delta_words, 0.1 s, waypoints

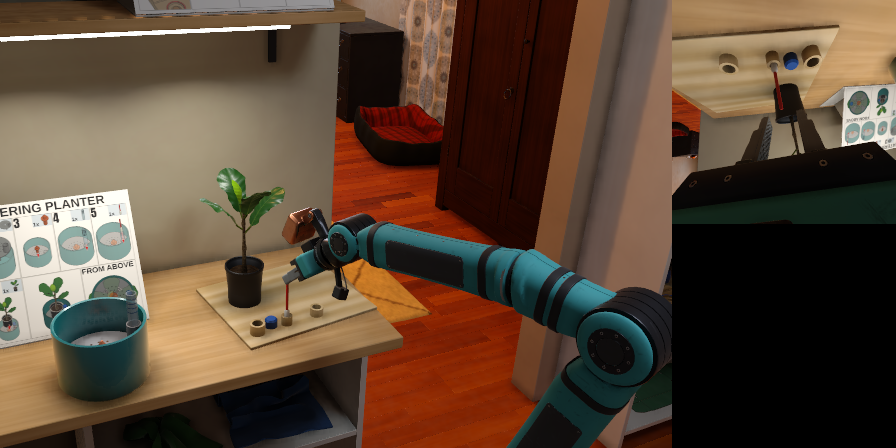R -55 780 1394, -53 68 52, -70 0 -71, 36. Camera 1779, 2 42 91, 100 -4 0

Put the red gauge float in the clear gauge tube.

R down 6 away 7 cw 1
